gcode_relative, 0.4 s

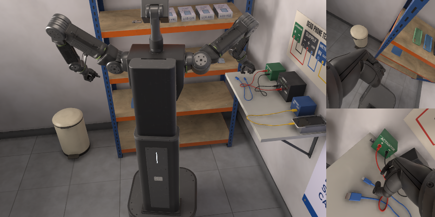R 445 -516 46, -1 3 -100, 7 -100 -3, 13, tips 14 21 91, 14 57 92, 5 37 63, -9 33 56, -18 33 50. L 274 393 113, 25 -78 -57, -52 -60 60, 0, tips 18 -37 68, 15 -40 105, 5 -37 63, -8 -33 56, -19 -32 50. Base. Camera -1220 -173 1026, 79 10 -60, 9 -99 -4

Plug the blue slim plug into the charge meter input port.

T1 G91 G1 X1.5 Y0.4 Z-1.0 A0.2 B-0.2 C0.1 S12.7
